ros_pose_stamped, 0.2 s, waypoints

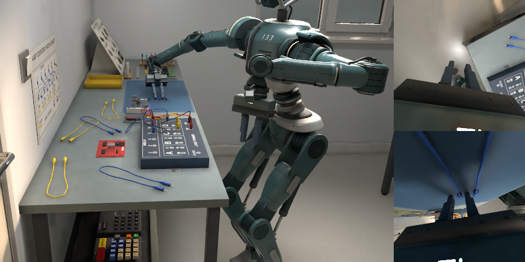R 335 -574 16, 9 71 -69, -99 11 -2, 26. L 384 434 185, 12 9 -99, 57 -82 -1, 26. Base. Camera 951 1383 628, -37 -86 -36, -92 38 4
right_pose: {position: {x: 0.3347, y: -0.5737, z: 0.0158}, orientation: {x: -0.618, y: 0.682, z: 0.256, w: 0.295}}
right_gripper: {position: 0.0256}
left_pose: {position: {x: 0.3844, y: 0.4345, z: 0.1848}, orientation: {x: -0.952, y: -0.297, z: -0.072, w: 0.026}}
left_gripper: {position: 0.0256}
base: {forward: 0.0000, left: 0.0000, turn_left: 0.000}

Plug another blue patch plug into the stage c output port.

right_pose: {position: {x: 0.3348, y: -0.5737, z: 0.0158}, orientation: {x: -0.620, y: 0.681, z: 0.260, w: 0.291}}
right_gripper: {position: 0.0257}
left_pose: {position: {x: 0.3846, y: 0.4339, z: 0.1850}, orientation: {x: -0.952, y: -0.297, z: -0.071, w: 0.027}}
base: {forward: -0.0001, left: 0.0005, turn_left: 0.000}
